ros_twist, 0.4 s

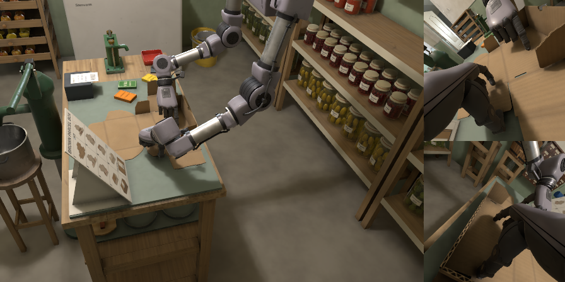R 346 -33 825, 0 2 -100, 4 100 2, 74, tips 15 -15 121, 26 104 125, 5 44 74, -11 40 66, -27 38 60. L 448 134 821, 4 -9 -100, -29 95 -9, 36, tips 14 -10 113, 24 -79 112, 5 -43 75, -11 -40 66, -27 -38 59. Base. Camera 589 1114 1726, -26 -71 -66, -95 30 6

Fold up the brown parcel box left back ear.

right_twist: {linear: {x: 0.000, y: 0.000, z: 0.000}, angular: {x: 0.00, y: 0.00, z: 0.00}}
right_gripper: {position: 0.059}
right_thumb: {thumb_x: 0.000, thumb_y: 0.000, thumb_z: 0.000}
right_index: {index_x: 0.000, index_y: 0.000, index_z: 0.000}
right_middle: {middle_x: 0.000, middle_y: 0.000, middle_z: 0.000}
right_ring: {ring_x: 0.000, ring_y: 0.000, ring_z: 0.000}
right_little: {little_x: 0.000, little_y: 0.000, little_z: 0.000}
left_twist: {linear: {x: 0.000, y: -0.029, z: 0.073}, angular: {x: -0.01, y: 0.00, z: 0.01}}
left_gripper: {position: 0.021}
left_thumb: {thumb_x: 0.004, thumb_y: -0.006, thumb_z: -0.005}
left_index: {index_x: 0.000, index_y: 0.000, index_z: 0.000}
left_middle: {middle_x: 0.000, middle_y: 0.000, middle_z: 0.000}
left_ring: {ring_x: 0.000, ring_y: 0.000, ring_z: 0.000}
left_little: {little_x: 0.000, little_y: 0.000, little_z: 0.000}
cmd_vel: {linear: {x: 0.000, y: 0.000}, angular: {z: 0.000}}
